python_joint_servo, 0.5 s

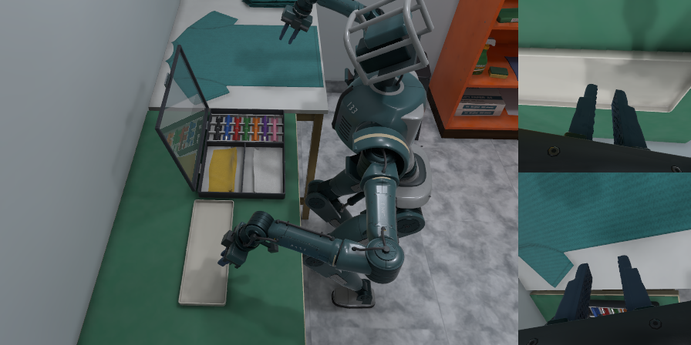R joints 103 97 -73 118 94 -96 -69, 361 -451 208, 39 -1 -92, -92 -1 -39, 30. L joints 94 94 -96 110 81 -60 11, 444 474 66, 49 -1 -87, 11 99 5, 18. Torso joints 264. Base. Camera 262 1089 1148, 9 -66 -75, -99 -13 0
right.servo_j([1.801, 1.693, -1.280, 2.060, 1.638, -1.676, -1.208])
right.gripper.move(0.030)
left.servo_j([1.635, 1.641, -1.669, 1.917, 1.416, -1.044, 0.193])
left.gripper.move(0.018)
torso.move(0.264)
base.move(0.000, 0.000, 0.000)

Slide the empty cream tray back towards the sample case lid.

right.servo_j([1.803, 1.690, -1.277, 2.057, 1.639, -1.682, -1.208])
left.servo_j([1.665, 1.670, -1.702, 1.668, 1.509, -0.972, 0.112])
torso.move(0.262)
